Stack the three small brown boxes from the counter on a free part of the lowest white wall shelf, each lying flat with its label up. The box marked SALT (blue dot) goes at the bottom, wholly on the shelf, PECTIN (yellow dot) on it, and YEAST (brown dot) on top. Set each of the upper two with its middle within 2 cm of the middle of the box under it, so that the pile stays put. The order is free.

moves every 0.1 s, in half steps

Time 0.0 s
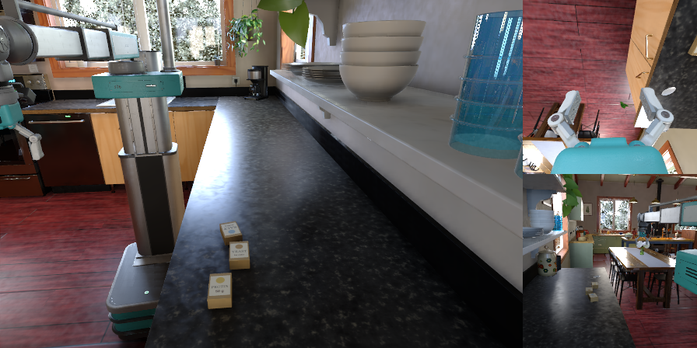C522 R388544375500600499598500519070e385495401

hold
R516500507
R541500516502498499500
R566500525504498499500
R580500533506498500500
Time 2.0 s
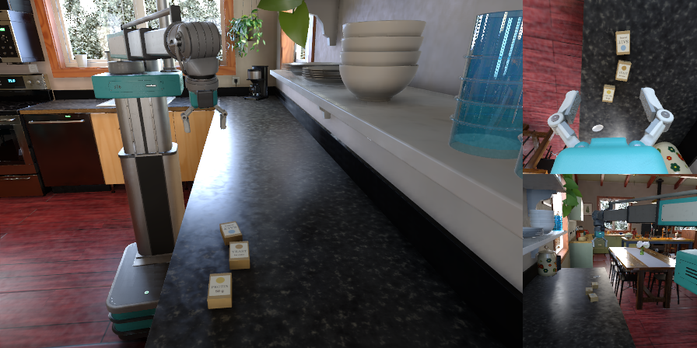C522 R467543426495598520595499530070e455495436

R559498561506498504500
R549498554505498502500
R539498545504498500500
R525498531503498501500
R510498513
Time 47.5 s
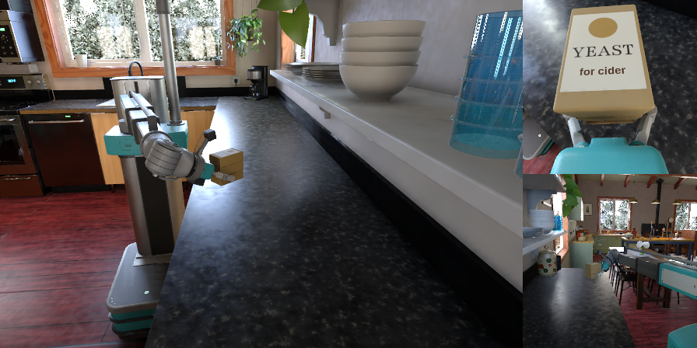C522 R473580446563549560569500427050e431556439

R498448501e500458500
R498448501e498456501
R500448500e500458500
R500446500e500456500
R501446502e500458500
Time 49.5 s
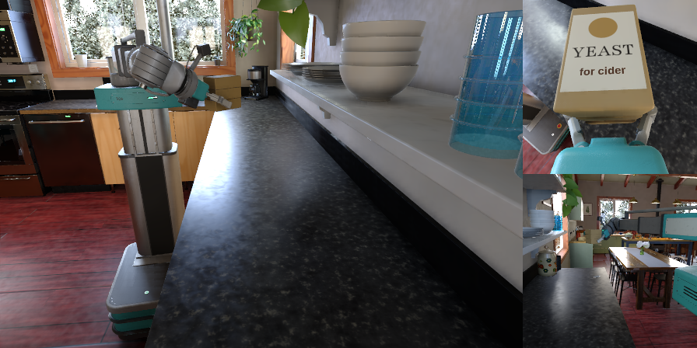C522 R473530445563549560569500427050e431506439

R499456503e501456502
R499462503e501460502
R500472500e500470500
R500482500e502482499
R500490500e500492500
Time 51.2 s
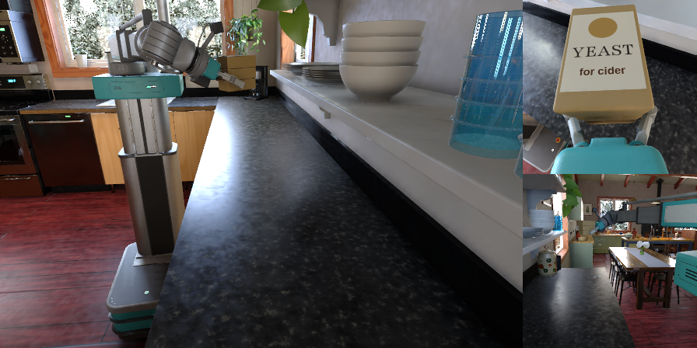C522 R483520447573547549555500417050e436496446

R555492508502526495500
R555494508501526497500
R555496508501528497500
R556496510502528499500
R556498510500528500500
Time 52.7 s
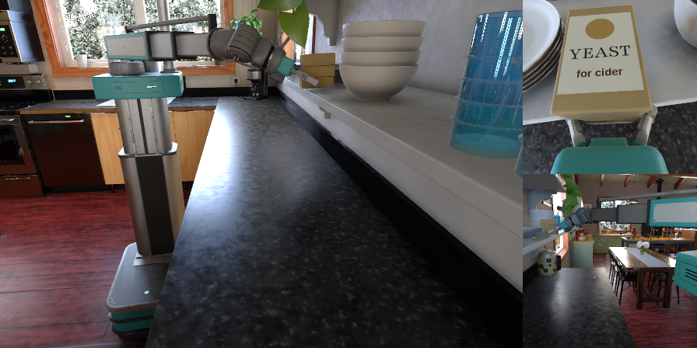C522 R533519452589546498498500400050e473496471

R539500500
R532500500498500501500
R526500500
R520500501
hold
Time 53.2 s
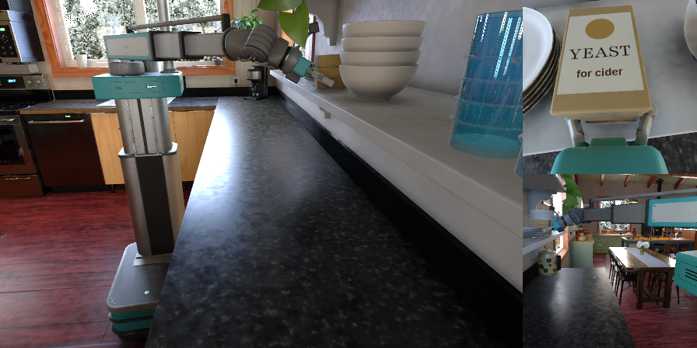C522 R542519452588547498498500400050e481496471

hold
hold
R500500500
R500500500501500502500
R500502500
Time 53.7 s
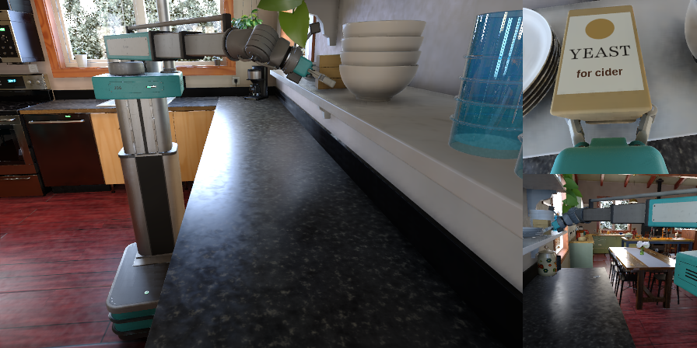C522 R542520452588547498498500400050e481496471

R498504501501500504500
R498506501500500506500
R500508500500500506500
R500508500500500504500
R500498500500500500500
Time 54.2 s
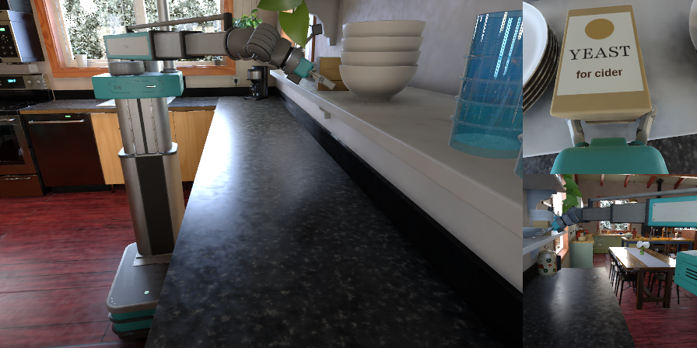C522 R542521452586551498498500400050e482496471

hold
hold
hold
hold
hold
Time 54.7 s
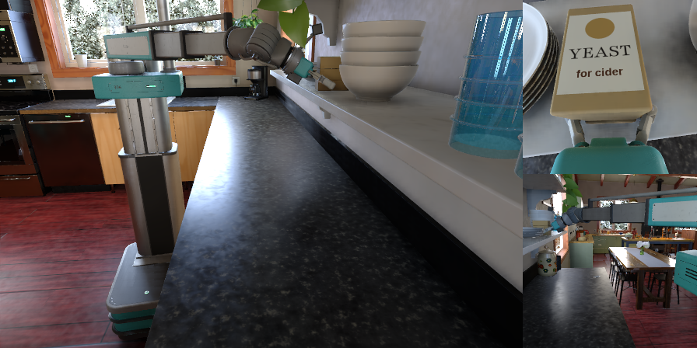C522 R542521452586551498498500400050e482496471

R498500501500500500515
hold
hold
hold
hold
hold
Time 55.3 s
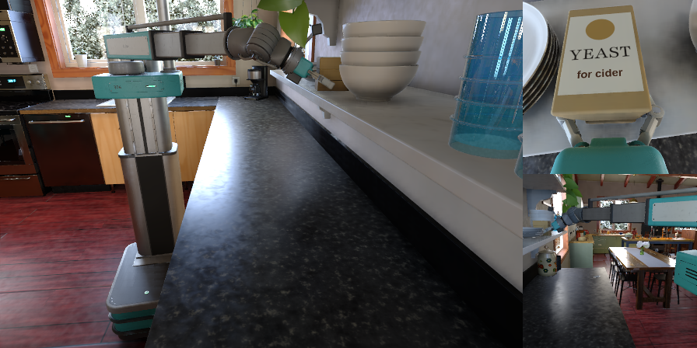C522 R542521452586551498498500400059e482496471

hold
R485498500499500498500
R464494501499500496500
R439490503500500494500
R423490502499500492500
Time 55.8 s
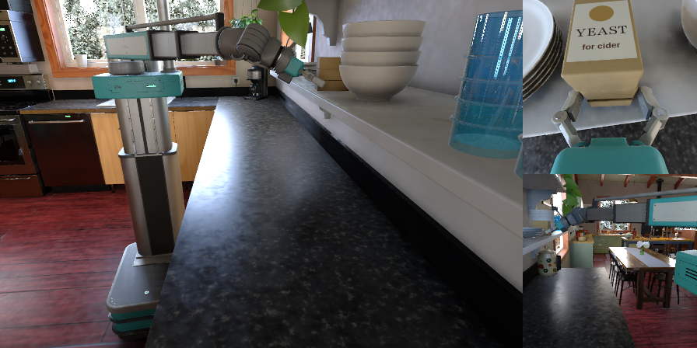C522 R534520452587548498498500400065e475496471

R416492501500500494500
R418494500
R427496501
R441500502
R466500501
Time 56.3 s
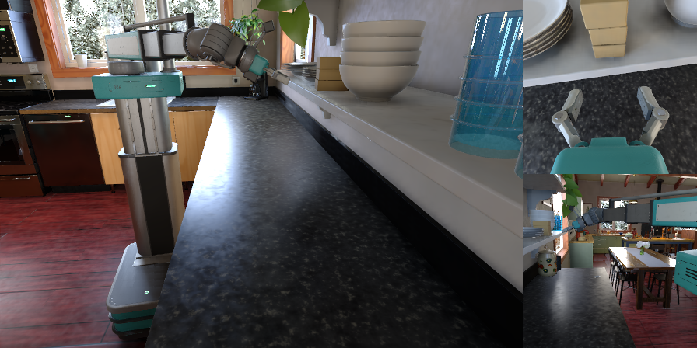C522 R514518452589546498498500400065e455496473

R487500501
hold
hold
hold
hold
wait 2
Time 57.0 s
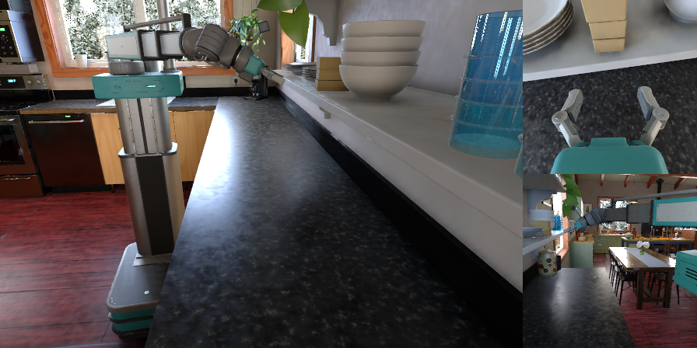C522 R512518452589546498498500400065e453496473

R500500500
hold
hold
hold
hold
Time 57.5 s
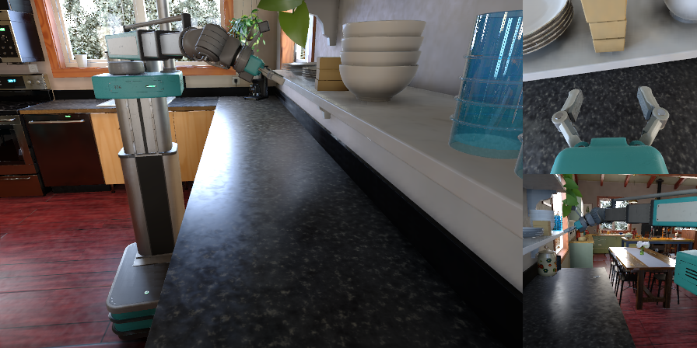C522 R512518452589546498498500400065e453496473

done
